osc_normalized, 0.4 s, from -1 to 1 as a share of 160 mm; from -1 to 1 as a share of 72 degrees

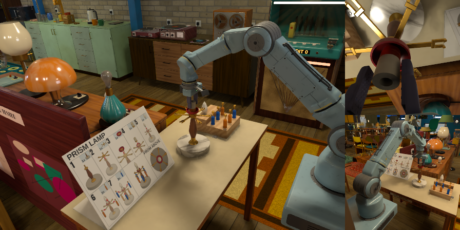R 665 -46 245, -1 0 -100, 2 100 0, 42. Camera 113 850 760, 52 -71 -47, -82 -56 -6

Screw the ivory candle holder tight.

[-0.077, -0.037, 0.001, 0.006, -0.001, 0.614, -0.15]
